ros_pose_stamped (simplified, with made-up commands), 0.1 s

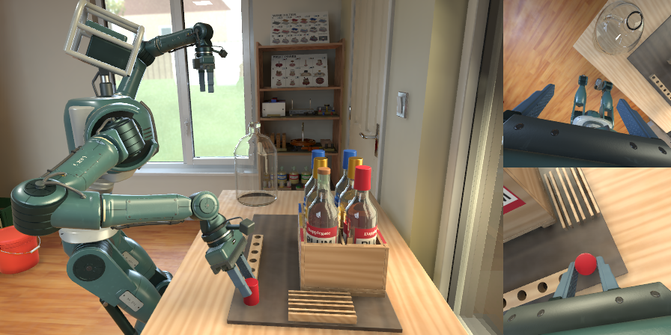R 267 -542 52, 38 -28 -88, -62 -78 -1, 33. L 388 151 460, 0 0 -100, 0 -100 0, 110. Base. Camera 30 -1167 509, 36 89 -26, 92 -38 -3
right_pose: {position: {x: 0.2668, y: -0.5424, z: 0.0515}, orientation: {x: 0.915, y: -0.322, z: 0.231, w: 0.073}}
right_gripper: {position: 0.0335}
left_pose: {position: {x: 0.3882, y: 0.1514, z: 0.4598}, orientation: {x: 1.000, y: 0.000, z: 0.001, w: 0.000}}
left_gripper: {position: 0.1100}
base: {forward: 0.0000, left: 0.0000, turn_left: 0.000}

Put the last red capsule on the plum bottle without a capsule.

right_pose: {position: {x: 0.2671, y: -0.5434, z: 0.0773}, orientation: {x: 0.915, y: -0.322, z: 0.231, w: 0.074}}
right_gripper: {position: 0.0309}
base: {forward: 0.0001, left: 0.0000, turn_left: 0.000}
